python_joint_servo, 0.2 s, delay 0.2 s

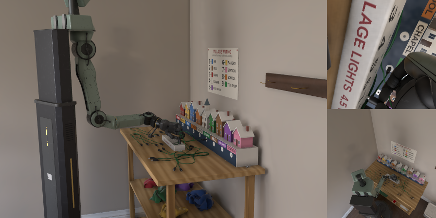R joints 16 2 87 -70 -57 -3, 499 -350 64, -34 -89 -31, 94 -33 -7, 0, tips 23 42 129, 25 66 131, 8 54 76, -13 52 67. Torso joints 691. Base. Camera -1096 -1793 613, 70 69 -17, 70 -71 -2
arm.servo_j([0.285, 0.043, 1.523, -1.226, -0.999, -0.048])
arm.gripper.move(0.000)
arm.move_thumb(0.023, 0.042, 0.129)
arm.move_index(0.025, 0.066, 0.131)
arm.move_middle(0.008, 0.054, 0.076)
arm.move_ring(-0.013, 0.052, 0.067)
torso.move(0.691)
base.move(0.000, 0.000, 0.000)

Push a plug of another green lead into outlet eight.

arm.servo_j([0.282, 0.042, 1.520, -1.228, -1.001, -0.043])
arm.move_thumb(0.026, 0.061, 0.118)
arm.move_index(0.029, 0.048, 0.119)
arm.move_middle(0.008, 0.055, 0.075)
